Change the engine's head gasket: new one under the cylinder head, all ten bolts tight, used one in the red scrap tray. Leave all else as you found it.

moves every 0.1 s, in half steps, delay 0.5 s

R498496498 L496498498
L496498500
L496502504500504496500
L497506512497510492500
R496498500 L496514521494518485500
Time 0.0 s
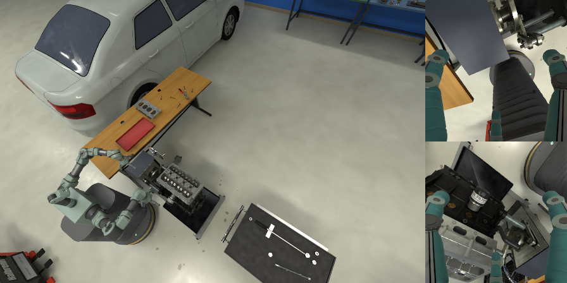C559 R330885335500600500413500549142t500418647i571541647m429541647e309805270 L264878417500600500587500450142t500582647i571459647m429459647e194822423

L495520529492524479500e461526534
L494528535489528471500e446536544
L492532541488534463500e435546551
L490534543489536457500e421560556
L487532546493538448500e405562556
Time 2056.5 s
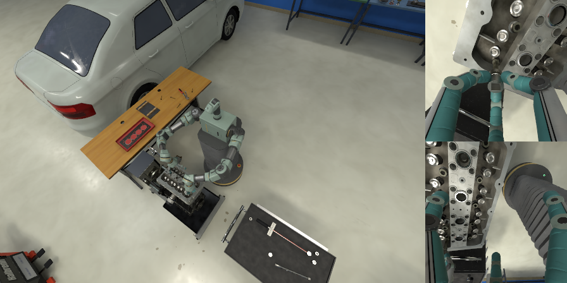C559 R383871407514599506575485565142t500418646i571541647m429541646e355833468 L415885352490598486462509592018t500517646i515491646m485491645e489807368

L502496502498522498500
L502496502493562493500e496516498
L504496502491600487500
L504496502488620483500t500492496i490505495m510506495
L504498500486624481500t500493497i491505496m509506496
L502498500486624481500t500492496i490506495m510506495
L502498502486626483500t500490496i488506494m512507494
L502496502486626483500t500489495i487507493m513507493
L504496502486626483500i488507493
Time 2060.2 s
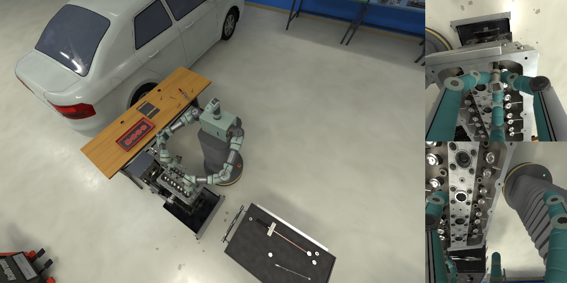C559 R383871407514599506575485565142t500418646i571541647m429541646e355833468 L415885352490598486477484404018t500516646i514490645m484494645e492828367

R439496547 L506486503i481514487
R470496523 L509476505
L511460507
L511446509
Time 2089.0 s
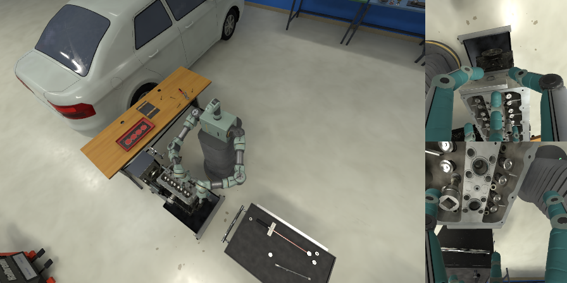C559 R411879379514599505575486565142t500410643i571541647m429541646e378838442 L443873336489598486475484405044t500530646i526485646m474485646e518821360

R513490434t500494498
R496490438t500487496
R482496480t500488496
R479500530t500497499
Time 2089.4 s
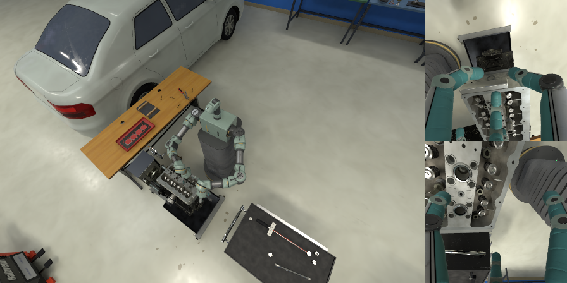C559 R413879382514599506575485565142t500420648i571541647m429541646e380838440 L443873337489598486475484405044t500530646i526485646m474485646e518821361

R475502565t500501500e444526542
R475502573t500503501
R490504573
R507508568t500510504
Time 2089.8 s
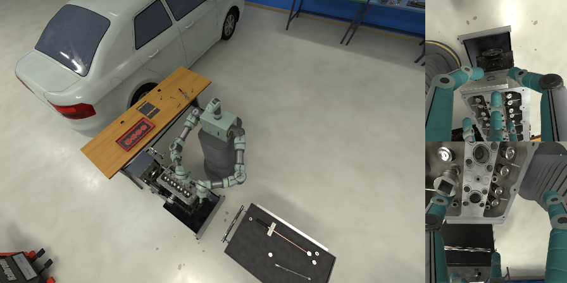C559 R416878372514599506575485564142t500419647i571541647m429541646e388836434 L444873336489598486475484405044t500530646i526485646m474485646e518821361

R521502524t500509503
R517496474t500502501
R520490440t500499500
R519490434
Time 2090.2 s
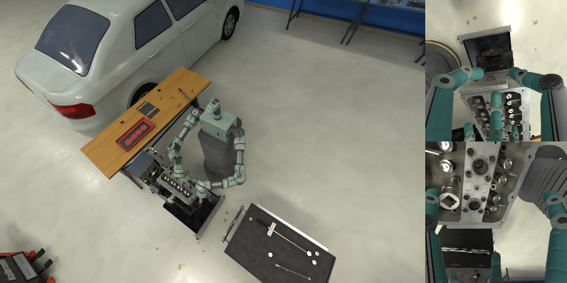C559 R411879379514599505575486565142t500411643i571541647m429541646e379839442 L443873336489598486475484405044t500530646i526485646m474485646e518821360

R513488432t500493497
R495490436t500485495
R482496480t500486495
R479500530t500495498
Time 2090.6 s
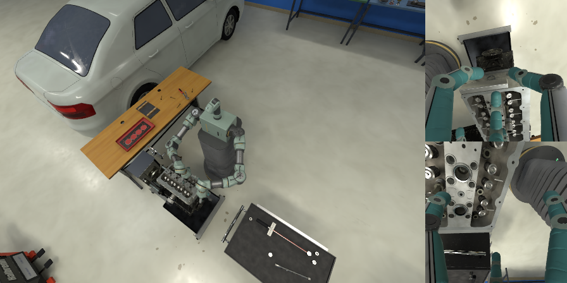C559 R413880383514599505575486565142t500420647i571541647m429541646e378839443 L443873337489598486475484405044t500530646i526485646m474485646e518821361

R475504567t500501500
R475504573t500503501
R490504573e452524541
R509508567t500510505
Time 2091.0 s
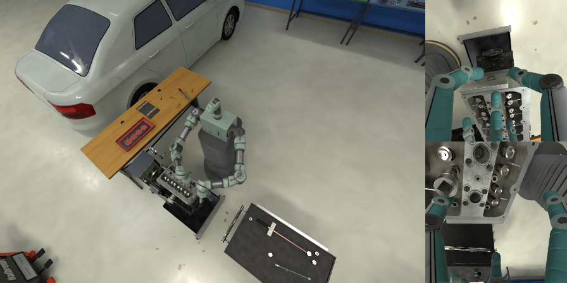C559 R416879372514599506575485564142t500420647i571541647m429541646e389836434 L444873336489598486475484405044t500530646i526485646m474485646e518821361

R521502524t500509504
R519496474t500502501
R520490440
R519490436t500498499
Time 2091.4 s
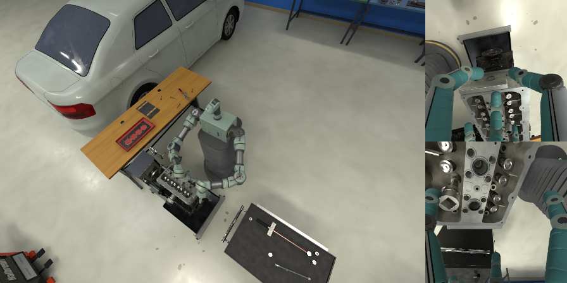C559 R411879379514599505575486565142t500410643i571541647m429541646e378838442 L443873336489598486475484405044t500530646i526485646m474485646e518821360

R511488434
R496490438t500488496
R484496480t500489496
R481500530t500497499
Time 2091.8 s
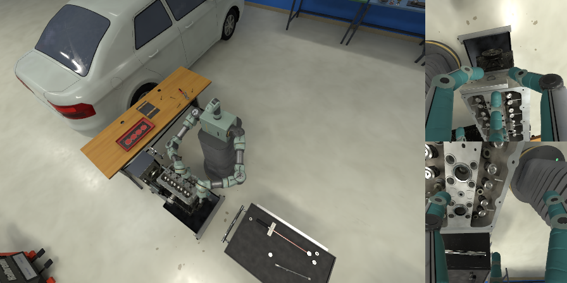C559 R413880383514599505575486565142t500420648i571541647m429541646e378840442 L443873337489598486475484405044t500530646i526485646m474485646e518821361

R475502565t500501500
R473502573
R488506574
R508508574t500510504
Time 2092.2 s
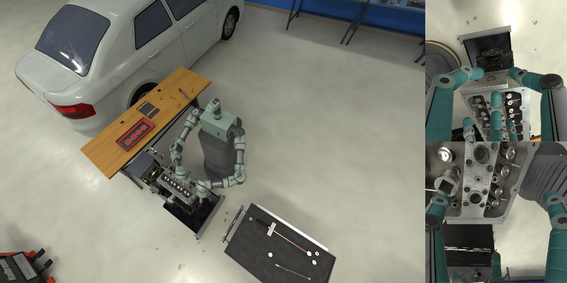C559 R416879372514599506575485564142t500420647i571541647m429541646e389837434 L444873336489598486475484405044t500530646i526485646m474485646e518821361

R516506553t500509504e478520524
Rt500502501
R503500508t500499500
hold
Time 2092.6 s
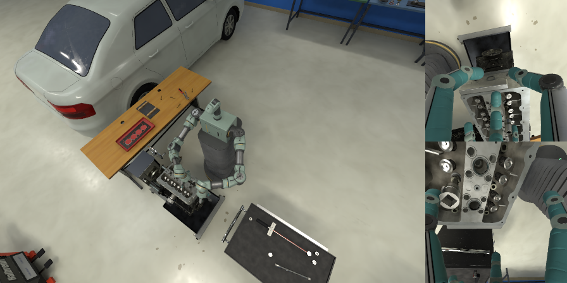C559 R411879379514599505575486565142t500411643i571541647m429541646e379839442 L443873336489598486475484405044t500530646i526485646m474485646e518821361

hold
hold
hold
R503492476
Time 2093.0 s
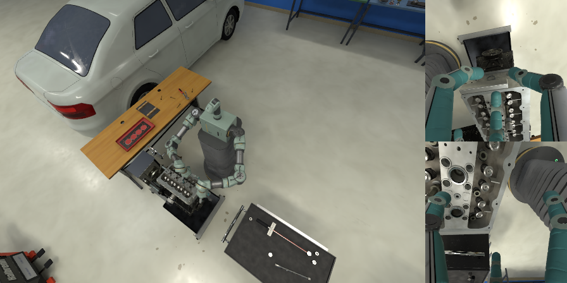C559 R413881387514599505575486565142t500420647i571541647m429541646e375841445 L443873336489598486475484405044t500530646i526485646m474485646e518821361

R509488447
R517486432
R521490435
R515488434t500492497
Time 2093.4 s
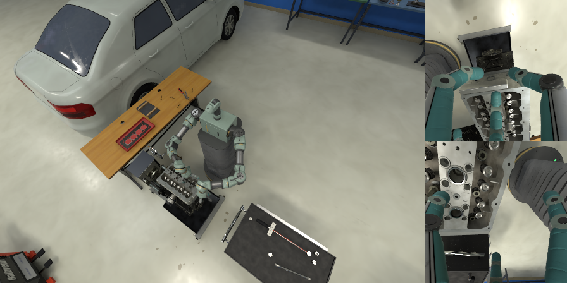C559 R413881387514599506575485565142t500418647i571541647m429541646e375841445 L443873336489598486475484405044t500530646i526485646m474485646e518821361

R497490434t500485495
R481496476t500485494
R479500528t500495498
R475500567t500501500
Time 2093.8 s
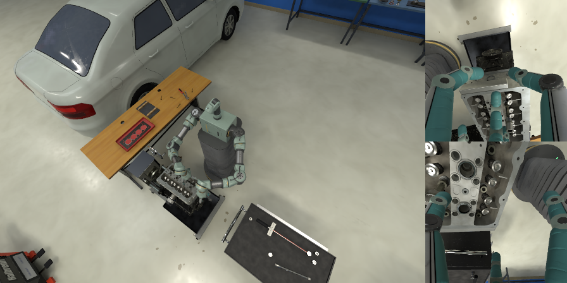C559 R413880380515599506576485563142t500425649i571541647m429541646e381839440 L443873337489598486475484405044t500530646i526485646m474485646e518821361

R474500575t500503501
R490504573t500505502
R509508567t500510504
R521504524t500508503e500514504
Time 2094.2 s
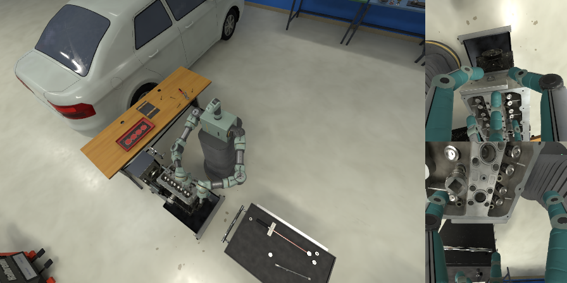C559 R415879370514599507575485564142t500415645i571541647m429541646e388837435 L444874335489598486475484404044t500530646i526485646m474485646e518821361

R517496474t500502501e537504472
R520492440t500499500
R521492435
R511488434t500494498
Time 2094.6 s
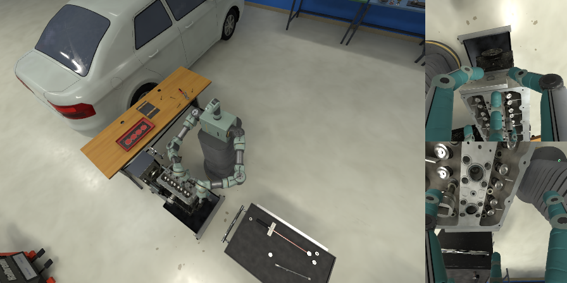C559 R410879380514599505575486565142t500413644i571541647m429541646e379839442 L443873336489598486475484405044t500530646i526485646m474485646e518821360

R496488438t500487496
R482494480t500488496
R481500530t500497499
R475502565t500501500
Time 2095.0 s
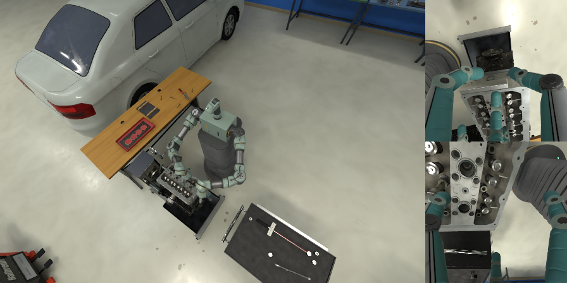C559 R414880380515599506575485564142t500424649i571541647m429541646e381840440 L443873336489598486475484405044t500530646i526485646m474485646e518821361

R475502573t500503501
R488504574
R507508568t500510504
R519502524t500509503
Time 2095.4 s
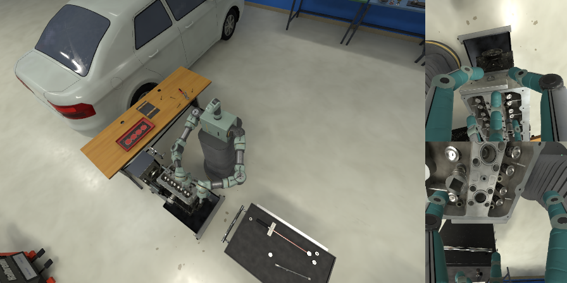C559 R415879370514599507575485564142t500416646i571541647m429541646e390837433 L444873336489598486475484404044t500530646i526485646m474485646e518821361

R519496474t500502501
R522492439t500499500
R521492433
R511488432t500492497e573488450
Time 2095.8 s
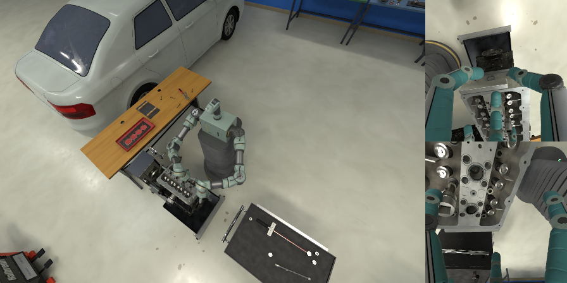C559 R410880380514599505575486565142t500412644i571541647m429541646e379840442 L443873336489598486475484405044t500530646i526485646m474485646e518821361

R493488436t500486495
R482494480t500486495
R479500532t500496498
R475504567t500501500
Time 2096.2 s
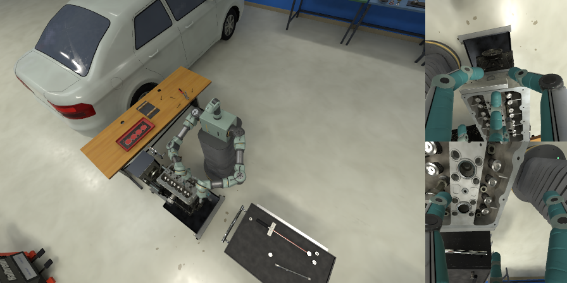C559 R414880379515599506576485564141t500428650i571541647m429541646e383839438 L443873337489598486475484405044t500530646i526485646m474485646e518821361

R473504573t500503501
R489506571t500505502
R509508567t500510505
R521502524t500509504
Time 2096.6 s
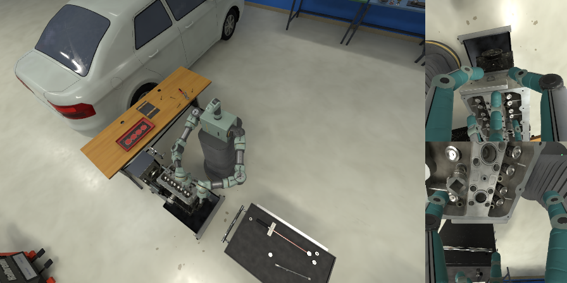C559 R415879369515599507575485564142t500416646i571541647m429541646e391837433 L444873336489598486475484404044t500530646i526485646m474485646e518821361

R517494474t500502501
R520490440t500499499
R519490436
R513488434t500494498
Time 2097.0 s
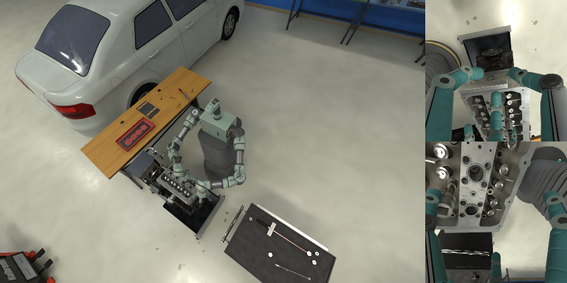C559 R410880380514599505575486565142t500413644i571541647m429541646e379840442 L443873336489598486475484405044t500530646i526485646m474485646e518821361

R496488438t500487496
R482494478t500488496e525500485
R479500530t500497499
R475502565t500501500
